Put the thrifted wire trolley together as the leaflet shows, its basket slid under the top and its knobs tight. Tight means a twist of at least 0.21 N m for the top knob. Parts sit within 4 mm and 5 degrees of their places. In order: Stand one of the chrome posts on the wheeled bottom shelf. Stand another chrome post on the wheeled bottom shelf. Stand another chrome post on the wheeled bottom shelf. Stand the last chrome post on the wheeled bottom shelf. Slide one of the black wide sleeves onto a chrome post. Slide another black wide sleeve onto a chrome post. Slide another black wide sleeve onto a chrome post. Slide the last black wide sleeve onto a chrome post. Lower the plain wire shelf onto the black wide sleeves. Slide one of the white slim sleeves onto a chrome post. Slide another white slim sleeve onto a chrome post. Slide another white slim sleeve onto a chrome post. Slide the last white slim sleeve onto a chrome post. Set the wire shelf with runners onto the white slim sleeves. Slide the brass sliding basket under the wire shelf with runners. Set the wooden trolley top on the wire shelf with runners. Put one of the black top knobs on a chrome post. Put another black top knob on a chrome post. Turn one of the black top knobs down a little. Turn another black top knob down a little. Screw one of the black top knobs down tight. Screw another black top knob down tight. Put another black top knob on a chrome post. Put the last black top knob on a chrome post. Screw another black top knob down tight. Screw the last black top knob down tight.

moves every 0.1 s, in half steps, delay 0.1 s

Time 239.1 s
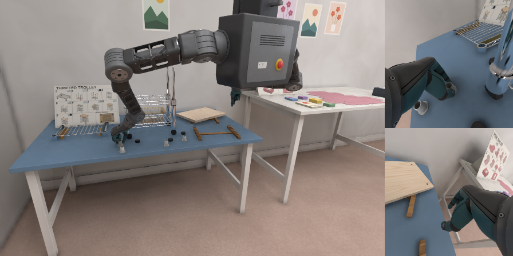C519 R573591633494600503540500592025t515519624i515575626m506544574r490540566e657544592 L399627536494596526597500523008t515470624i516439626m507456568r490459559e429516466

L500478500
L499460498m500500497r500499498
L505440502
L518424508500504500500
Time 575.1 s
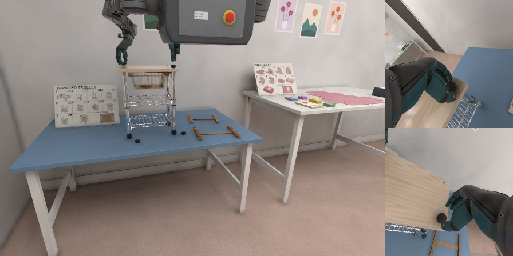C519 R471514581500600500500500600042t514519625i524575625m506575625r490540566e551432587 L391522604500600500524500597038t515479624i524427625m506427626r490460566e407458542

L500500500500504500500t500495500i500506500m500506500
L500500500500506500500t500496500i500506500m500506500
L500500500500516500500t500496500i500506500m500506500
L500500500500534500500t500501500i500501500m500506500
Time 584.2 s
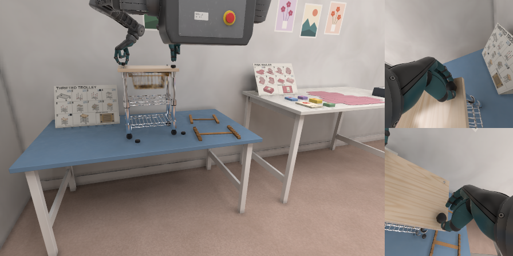C519 R471514581500600500500500600042t514519625i524575625m506575625r490540566e552433587 L391522604500600500585500553023t516473624i524436625m506435625r490459563e396450535

L499496501503620500500r500500497
L499496501501620501500e438472419
L497496500501620501500r500499497
L499496501501620501500e443494407
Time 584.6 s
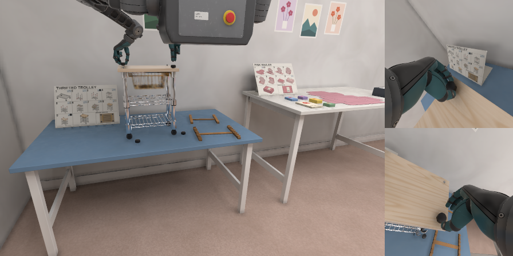C519 R471514581500600500500500600042t514519625i524575625m506575625r490540566e552433587 L391523604500600500596500473023t515473624i525436625m506435625r490459560e384444520

L499496501503618500500
L499494501503608500500r500499498e461506420
L497494500501598499500
L497494503501588499500
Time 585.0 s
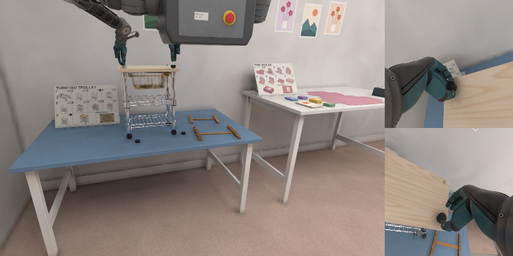C519 R471514581500600500500500600042t514519625i524575625m506575625r490540566e552433587 L391523604499600499549500413023t515473624i525436625m506435625r490458557e374444503

L496494504501576499500e488506471
L497494503503568500500m499507498r500499499
L497494503503566500500
L497494503501566499500e492538491
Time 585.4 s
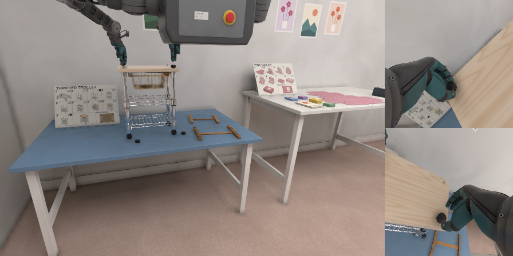C519 R471514581500600500500500600042t514519625i524575625m506575625r490540566e552433587 L391523604500600500499500400023t515473624i525436625m506435625r490457556e371445497

L497494503500568500500e494554498
L496494502501568501500e498558506
Re500504500 L497494503503572500500e504556520
L499494501503580500500
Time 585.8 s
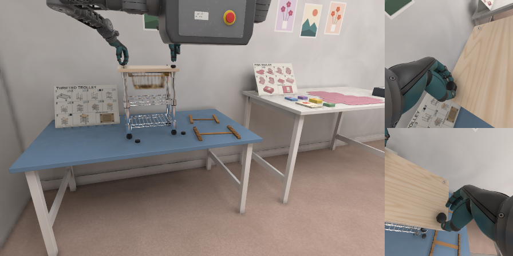C519 R471514581500600500500500600042t514519625i524575625m506575625r490540566e552433587 L391523604500600499455499411023t516473624i525435625m506435625r490457556e370454496

L499494501501588501500
L499496501501600501500
L500496503501610501500
L500498503501618501500t499484496e573508620
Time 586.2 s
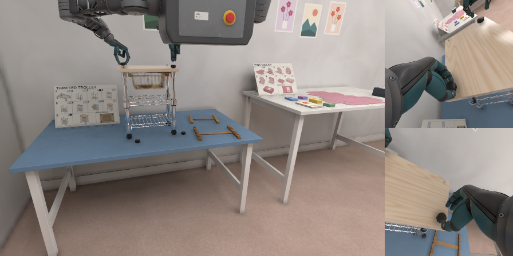C519 R471514581500600500500500600042t514519625i524575625m506575625r490540566e552433587 L391523604500600500411500454022t516473624i525435626m506435625r490457556e374462506

L501498501500618503500
L500498500500604503500
L501500499499578501500
L501498499497548503500
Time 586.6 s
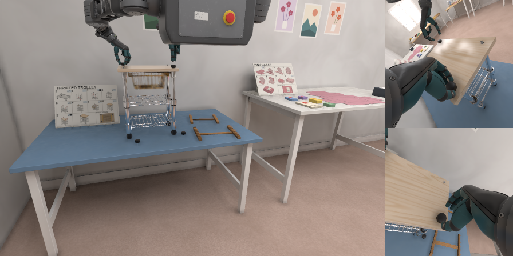C519 R471514581500600500500500600042t514519625i524575625m506575625r490540566e552433587 L391523605501600501404501527022t515473624i525435625m505435625r490457556e389464529

L501498499497522503500
hold
hold
hold
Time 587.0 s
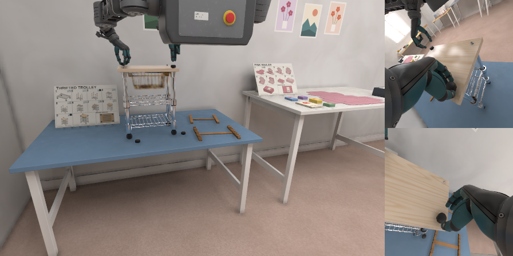C519 R471514581500600500500500600042t514519625i524575625m506575625r490540566e552433587 L391523604501600500408501540022t514473624i525436625m505435625r490457556e397464535

L499498501499498501500t501487496i498508498m501506497
L497498500499494501500t500495499i499503499m500502499
L497498500500480500500t500501500i500499500m500499500
L497498500500460500500t500503500i500497500m499497500
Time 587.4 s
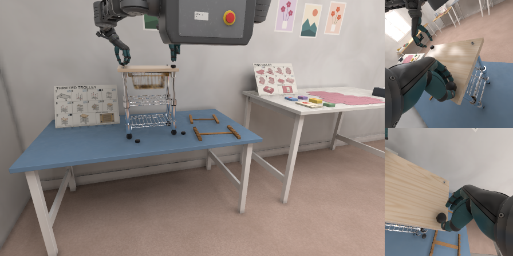C519 R471514581500600500500500600042t514519625i524575625m506575625r490540566e552433587 L391522605500600500407500538024t514473624i525435626m506434625r490457556e397464535

L497498500500428500500t501505500i500495500m500496500e420494421
L497498500499398499500t501507500i500492500m500494500r500502504
L497496497499382499500t501504500i499495500r500503506
L500498497499380499500r500503507e424486374
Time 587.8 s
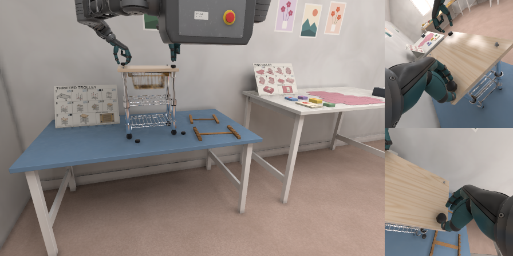C519 R471514581500600500500500600042t514519625i524575625m506575625r490540566e552433587 L390522605499600500401499485036t515479624i525428626m506428626r490458558e383464522

L503498500501390499500m501500500r500501506
Re500502500 L500500500503400497500e462466419
L500500500501410499500
L499500499501420499500r500500501
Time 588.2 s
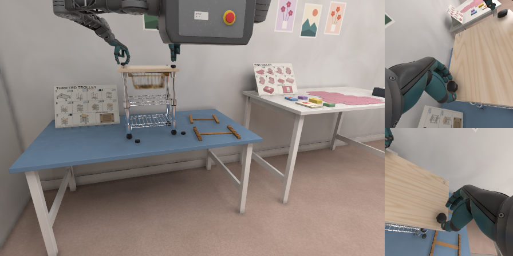C519 R471514581500600500500500600042t514519625i524575625m506575625r490540566e552433587 L390523604499600500437499422038t515479624i524427626m507427626r490460565e372460501

L501500501501426499500
L500500500500428497500r500500501
L503500500499428499500e501468499
L500500500499428499500
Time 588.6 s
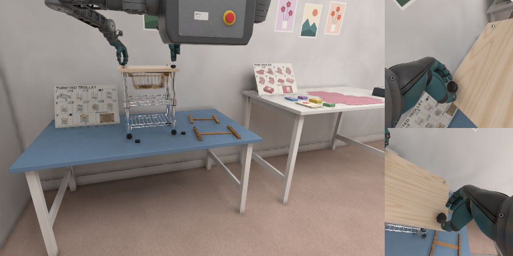C519 R471514581500600500500500600042t514519625i524575625m506575625r490540566e552433587 L390522604500600500483500401038t515480624i524427626m507427626r490460566e369454495

L501500501500430500500
L500500500500422500500e509488524
L500500500500412500500
L501500501500400500500
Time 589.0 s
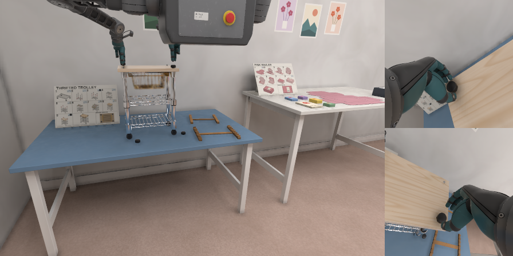C519 R471514581500600500500500600042t514519625i524575625m506575625r490540566e552433587 L391522604500600500534499406038t515480624i524427626m507427626r490460566e370450497

L501502501499390499500e531494573
L501502501499382499500
L500500500499378499500e553498595
L501502499497378500500
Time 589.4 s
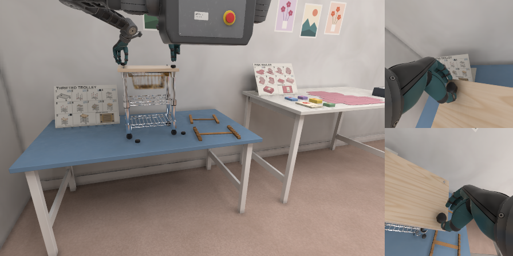C519 R471514581500600500500500600042t514519625i524575625m506575625r490540566e552433587 L390522605501600501589500455038t515480624i524427626m507427626r490460566e376449510

L503502500496378499500e565512590
L503502500496378499500
L503502500496378499500
L503504497496378499500e571536568
